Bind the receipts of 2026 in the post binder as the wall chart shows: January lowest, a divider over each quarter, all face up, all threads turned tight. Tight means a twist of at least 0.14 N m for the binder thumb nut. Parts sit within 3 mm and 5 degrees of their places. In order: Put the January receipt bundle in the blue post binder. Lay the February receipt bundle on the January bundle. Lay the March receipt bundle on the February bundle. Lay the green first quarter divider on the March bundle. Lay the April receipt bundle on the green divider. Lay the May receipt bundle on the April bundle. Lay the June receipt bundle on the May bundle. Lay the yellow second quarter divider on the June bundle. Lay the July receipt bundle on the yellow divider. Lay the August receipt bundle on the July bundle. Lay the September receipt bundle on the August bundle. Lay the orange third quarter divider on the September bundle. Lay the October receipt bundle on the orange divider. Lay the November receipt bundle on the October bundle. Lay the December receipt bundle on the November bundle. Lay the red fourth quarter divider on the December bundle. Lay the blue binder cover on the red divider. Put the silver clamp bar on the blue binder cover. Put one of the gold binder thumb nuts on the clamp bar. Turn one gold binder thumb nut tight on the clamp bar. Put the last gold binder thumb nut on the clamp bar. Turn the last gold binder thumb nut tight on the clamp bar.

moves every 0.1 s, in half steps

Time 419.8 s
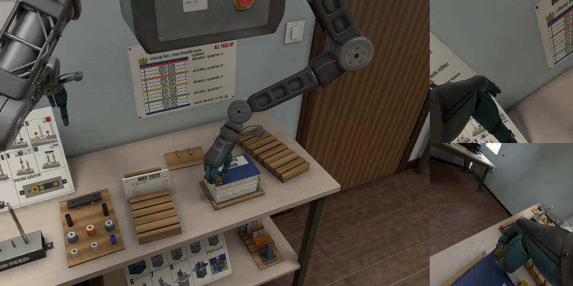C538 R501702466499600503433502426019t516530624i523564625m506565626r490540566e591606495 L381655489501600500540500408096t515512623i521394624m504394625r487393622e404586379

Rt504534484i498483493m499482491
Rt503529487i498485494m499483492r500500497
Rt501521492i498489496m500486494r500500497
hold
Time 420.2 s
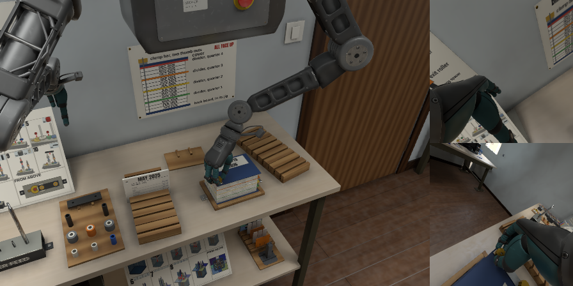C538 R501702466499600503433502426015t517533623i524562625m505565625r490540562e591606495 L382655489501600501540500408096t515512623i521394624m504394625r487393622e404586379

Rr500500497
Rr500501497
R499500501500506500500
R501498501500520500500
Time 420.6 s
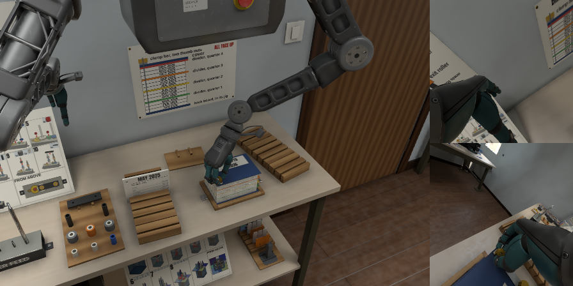C538 R501702466499600503433502426016t517533623i523562625m507565625r490541558e591606494 L382655489501600501540500408096t515512623i521394624m504394625r487393622e404586379

R501498501500530500500t500524491i498488496m499486494r500501498
R501500501500532500500m499485494
R500498503500530500500t502523491
R499498504500528500500t504527489i498488496m499483493r500501499
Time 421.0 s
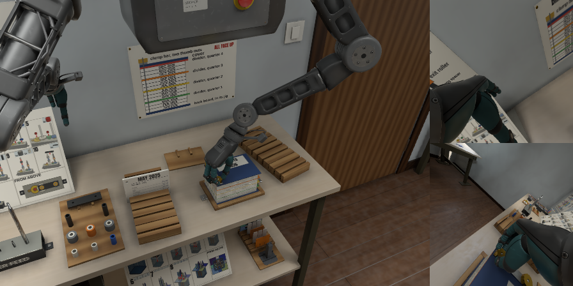C538 R501702465500600503418501442015t513533623i523561624m507566626r490542556e594604487 L382655489501600500540500408096t515512623i521394624m504394625r487393622e404586379

R499498504501524501500t506530486i498487495m499480491
R500500506503522500500t507532485i498486495
R500498506503522500500m499479490
R500498506500522500500m498479490
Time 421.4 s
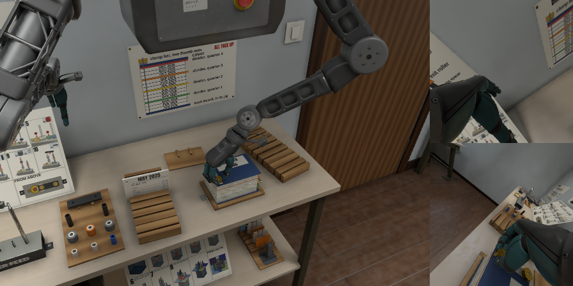C538 R501702465500600503410502456014t513534623i524560624m508566626r490543556e595602480 L381655489501600500540500408096t515512623i521394624m504394625r487393622e404586379

R500498506500518500500
R500500506501512499500
R499500507503508500500t509531486m498478490
R499498507501508501500
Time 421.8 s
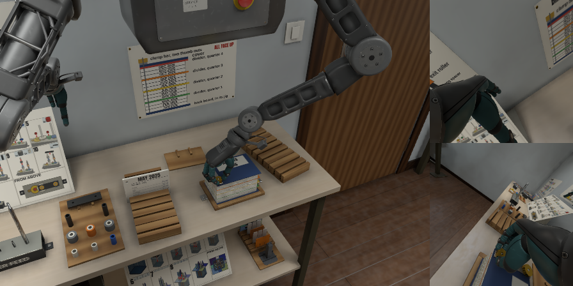C538 R501702465501600503407502464014t512534623i524559624m507566626r490543556e595600475 L381655489501600500540500408096t515512623i521394624m504394625r487393622e404586379

R500498508501508501500
R502500507501508499500
R502500507501508499500
R500500508500508500500t509531485
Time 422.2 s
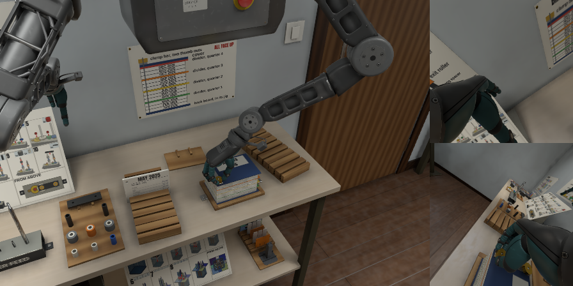C538 R501702465501600503405502468014t513534623i524559624m506566626r490543556e595599473 L381655489501600500540500408096t515512623i521394624m504394625r487393622e404586379

R500498508501508501500
R500498508503508500500
R500500506501508499500
R500500503500500500500
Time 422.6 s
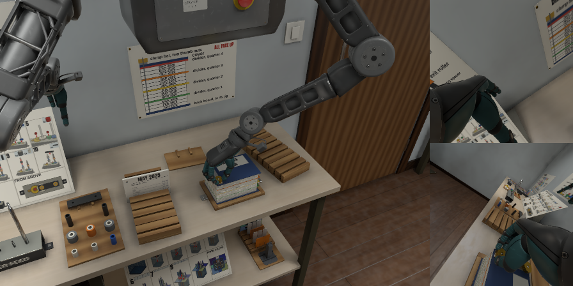C538 R501702465501600503404501473014t514534623i524560624m506566626r490543556e595599470 L381655489501600500540500408096t515512623i521394624m504394625r487393622e404586379

hold
hold
hold
hold
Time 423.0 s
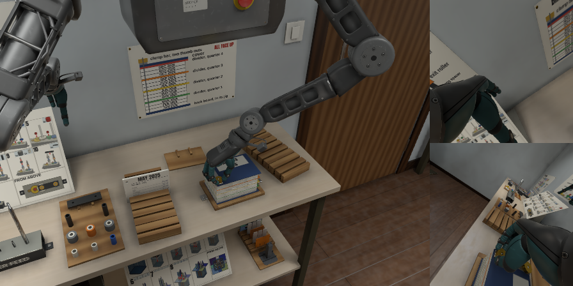C538 R502702465500600503404501471014t515534623i524559624m506566626r490543556e595599471 L381655489501600500540500408096t515512623i521394624m504394625r487393622e404586379

R499498507501498499500t508526489i498489496m499481491
R497498511t503512496i499495498m500492497
R496498513t500499500i500501500m500501500
Rt499497500i500502500m500503500
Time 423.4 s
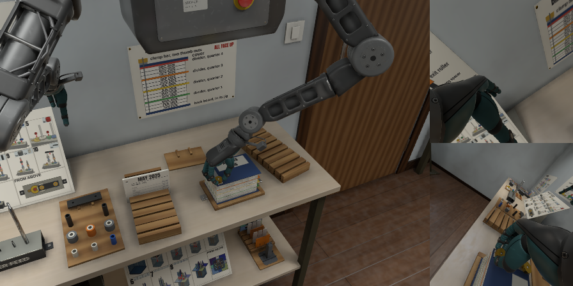C538 R501702465501600503405502470016t516533624i525561625m506567626r490543556e595599472 L382655489501600500540500408096t515512623i521394624m504394625r487393622e404586379

R497498509501500501500t499496500i499504500m500504500
Rt499493500i499505500m500504499r500499504
Ri499505500m500501500r500498506
Rt500496501i499504500m500499500r500498508
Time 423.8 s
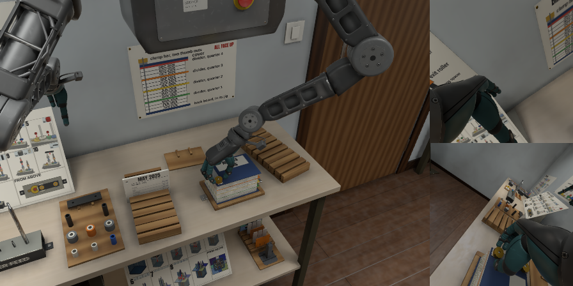C538 R501701467500600504405501470029t514526624i524568625m506571626r490541560e595599472 L382655489501600501540500408096t515512623i521394624m504394625r487393622e404586379

R500496500500498500500t500496501i499505500m500500499
R500488500500492500500i500503500m500501499r500500504
R500468500500490500500i500501500
R500444500
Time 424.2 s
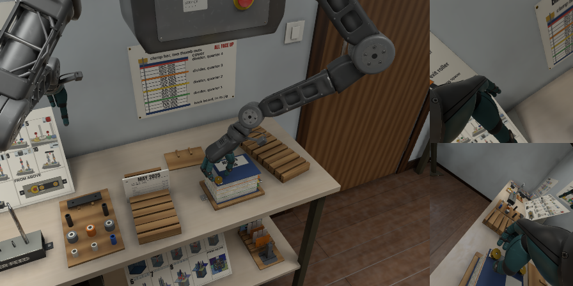C538 R501697467500600504406501466034t514523625i524572625m506572625r490541565e597599474 L381655489501600501540500408096t515512623i521394624m504394625r487393622e404586379

R499420499t501488500i500510500m500511500r500500501
R501408499t501486500i500513500m500513500
R500402500i500511500
R501402501
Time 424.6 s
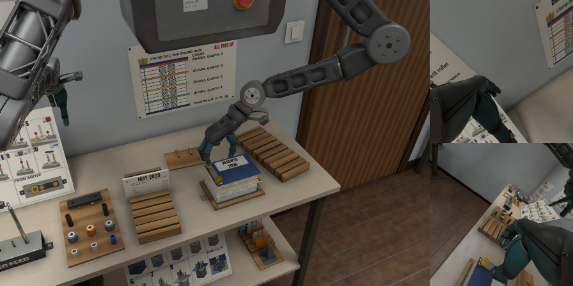C538 R501678466500600504406501466059t515510625i524584625m506584625r490541566e603592473 L382655489501600501540500408096t515512623i521394624m504394625r487393622e404586379

R500408500
R500420500e518470490
R500444500e511478488
R500472500
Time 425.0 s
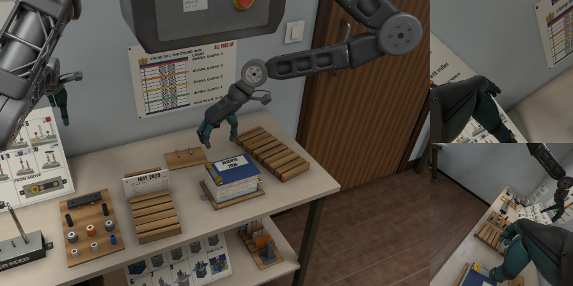C538 R501665466500600504406501466060t515509625i524584625m506584625r490541566e607585471 L382655489501600501540500408096t515512623i521394624m504394625r487393622e404586379

hold
hold
hold
hold
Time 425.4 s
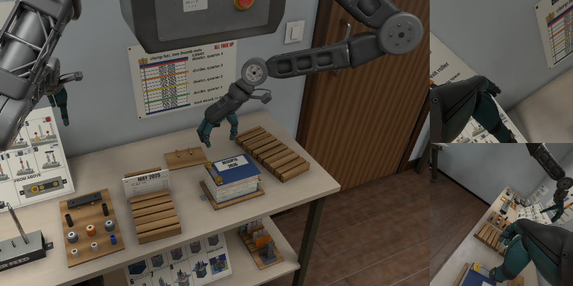C538 R501664466500600504406502466060t515509625i524584625m506584625r490541566e607585471 L382655489501600501540500408096t515512623i521394624m504394625r487393622e404586379

hold
hold
hold
hold
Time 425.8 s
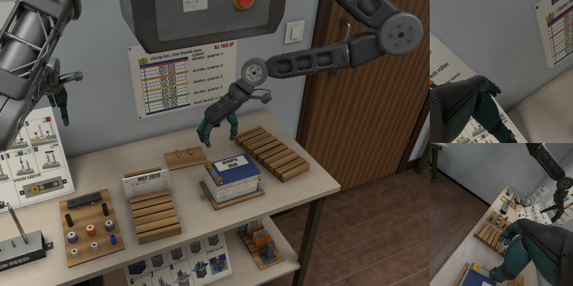C538 R501664466500600504406502466060t515509625i524584625m506584625r490541566e607585471 L382655489501600501540500408096t515512623i521394624m504394625r487393622e404586379

done
